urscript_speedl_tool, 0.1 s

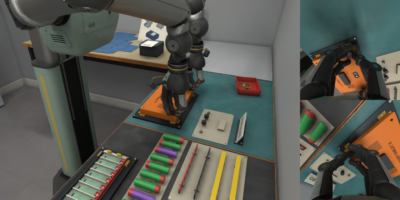R 80 414 644, 0 100 3, -46 -3 89, 11, tips 0 -13 144, 23 4 145, 0 15 147, -23 2 145. L 162 413 825, -1 100 2, 64 3 -77, 10, tips 0 13 144, 23 -1 145, 0 -15 147, -23 -3 145. Base. Camera 467, -1 50 86, 100 1 0

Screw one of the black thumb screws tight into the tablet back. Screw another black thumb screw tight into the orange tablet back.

speedl(in_tool([0.004, 0.001, 0.001, 0.03, -0.06, 2.22]), a=5) # right
rq_move(255) # right
set_thumb([0.000, 0.000, 0.000]) # right
set_index([0.000, 0.000, 0.000]) # right
set_middle([0.000, 0.000, 0.000]) # right
set_ring([0.000, 0.000, 0.000]) # right
speedl(in_tool([-0.003, 0.003, 0.006, 0.00, 0.06, 2.23]), a=5) # left
rq_move(255) # left
set_thumb([0.000, 0.000, 0.000]) # left
set_index([0.000, 0.000, 0.000]) # left
set_middle([0.000, 0.000, 0.000]) # left
set_ring([0.000, 0.000, 0.000]) # left
set_base([0.000, 0.000, 0.00])
